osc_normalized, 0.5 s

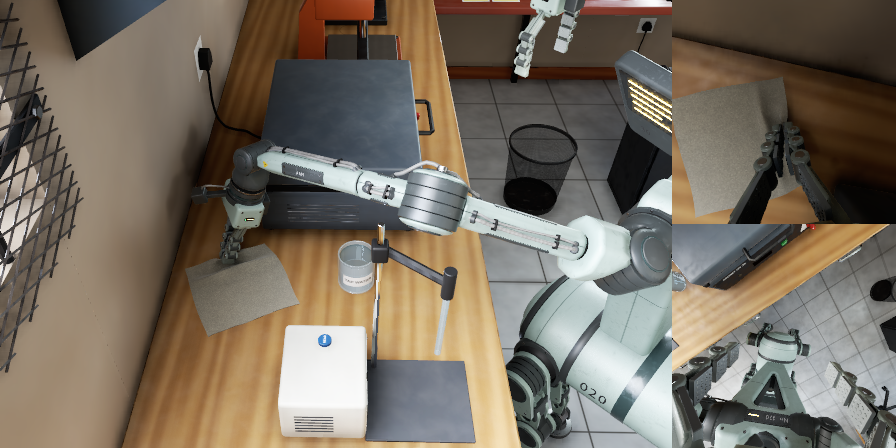R 408 11 325, 0 0 -100, 0 -100 0, 116. L 672 580 28, 21 23 -95, 92 -36 11, 2. Camera -119 1032 932, 53 -50 -68, -69 -72 -1

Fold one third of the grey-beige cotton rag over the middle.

[0.000, 0.000, 0.000, 0.000, 0.000, 0.000, -1.00, -0.012, -0.005, 0.038, -0.003, -0.110, 0.002, 0.91]
